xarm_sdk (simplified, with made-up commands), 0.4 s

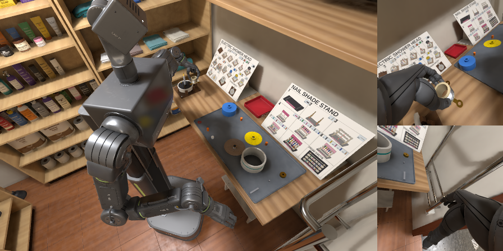R 380 -199 138, 0 0 -100, 100 0 0, 81, tips 13 -10 103, 18 89 104, 3 90 105, -11 90 102, -24 88 86. L 71 574 209, 13 -23 -97, -88 -47 0, 33, tips 13 -15 105, 20 -61 105, 5 -62 106, -8 -35 48, -18 -34 44. Base. Camera 399 -407 925, -26 60 -75, 96 27 -11
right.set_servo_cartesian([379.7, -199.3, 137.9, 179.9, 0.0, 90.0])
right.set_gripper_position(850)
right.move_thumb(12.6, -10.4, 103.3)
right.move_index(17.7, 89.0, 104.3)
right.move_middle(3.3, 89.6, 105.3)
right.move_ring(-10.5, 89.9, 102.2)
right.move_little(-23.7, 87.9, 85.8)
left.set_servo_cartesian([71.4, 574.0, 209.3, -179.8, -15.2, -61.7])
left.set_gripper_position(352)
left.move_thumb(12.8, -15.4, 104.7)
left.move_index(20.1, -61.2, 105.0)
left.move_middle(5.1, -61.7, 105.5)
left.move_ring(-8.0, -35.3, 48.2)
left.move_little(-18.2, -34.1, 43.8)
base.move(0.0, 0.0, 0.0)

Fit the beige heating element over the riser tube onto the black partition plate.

right.set_servo_cartesian([379.6, -199.3, 137.9, 179.9, 0.1, 90.0])
right.move_thumb(12.5, -10.3, 103.3)
left.set_servo_cartesian([-1.8, 648.0, 225.8, -180.2, -15.0, -35.4])
left.set_gripper_position(195)
left.move_thumb(13.7, -22.9, 103.8)
left.move_index(19.7, -57.6, 104.4)
left.move_middle(5.0, -58.0, 104.6)
left.move_ring(-8.1, -34.9, 48.5)
left.move_little(-18.0, -34.2, 43.7)
base.move(0.0, 0.1, 0.0)
